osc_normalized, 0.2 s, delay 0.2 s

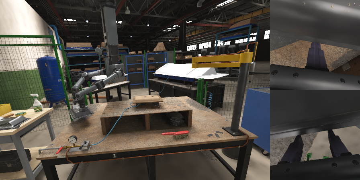R 562 -256 898, 0 -4 -100, 100 3 -1, 60. L 550 176 894, -1 4 -100, -100 -4 0, 0. Base. Camera 748 1624 1507, -55 -80 -24, -81 58 -6

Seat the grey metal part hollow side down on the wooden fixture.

[-0.001, -0.001, 0.118, 0.000, 0.000, 0.000, -0.28, 0.001, 0.001, 0.119, 0.000, 0.000, 0.000, 1.00, 0.000, 0.000, 0.000]
